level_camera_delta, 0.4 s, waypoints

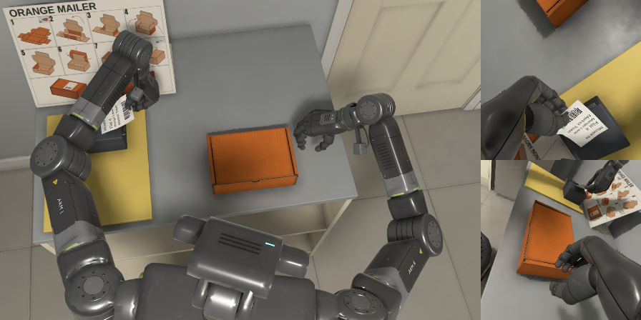R 214 1116 553, -8 99 -7, -97 -6 22, 25, tips 15 27 124, 21 67 125, 4 67 125, -12 68 122, -27 70 109. L -268 1101 660, -64 77 -10, -76 -64 -12, 0, tips 15 -41 124, 21 -53 125, 4 -51 126, -13 -47 122, -28 -49 109. Base. Camera 2048, 2 91 42, 100 -2 0

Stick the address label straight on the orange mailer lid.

R497502503500498499501t500500500i500500500m500500500r500499500l500499500 L516451494499501500500t502489496i499508497m500506497r500500500l500500500 B500500500
